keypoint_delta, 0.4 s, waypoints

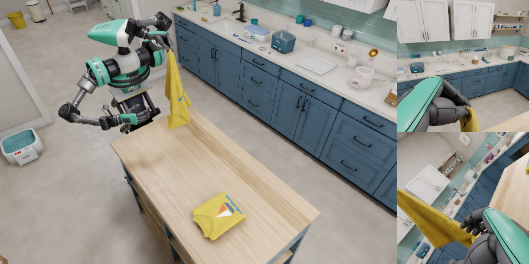R -357 932 1182, 54 1 84, 84 0 -54, 60, tips 15 9 124, 21 85 126, 4 84 125, -13 85 122, -27 87 109. L -175 648 1290, 49 75 -44, -81 21 -55, 0, tips 16 -44 125, 22 -55 127, 4 -45 125, -12 -47 122, -28 -49 110. Base. Camera 1200, -3 69 72, 100 5 0

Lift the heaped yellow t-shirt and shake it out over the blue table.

R501501502495500502503500497t500499500i500500499m500500500r500500500l499499500 L500500501501500502500500503t507451468i496533483m501512493r500499500l500499500 B500500500
